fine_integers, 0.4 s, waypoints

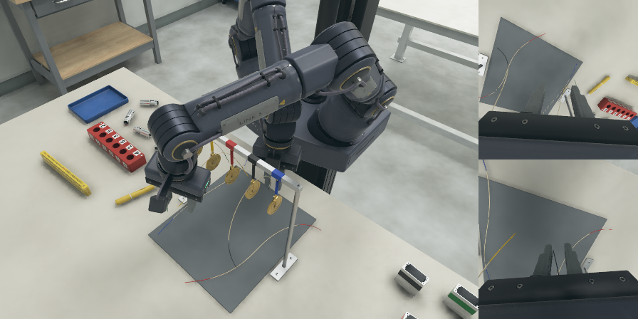R 356 142 961, 12 7 -99, -39 92 2, 20. L 605 86 1075, -4 -18 -98, 40 -90 15, 42. Base. Camera 845 476 1654, -51 -47 -72, -68 73 0
35620,14191,96076,-5961,29531,706,2000,60468,8628,107472,29045,6093,-1142,4170,0,0,0

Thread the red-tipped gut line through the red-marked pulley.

34452,19528,94385,3679,30563,332,2000,58618,9961,111771,28982,7133,-1279,4170,-1,-3,-1
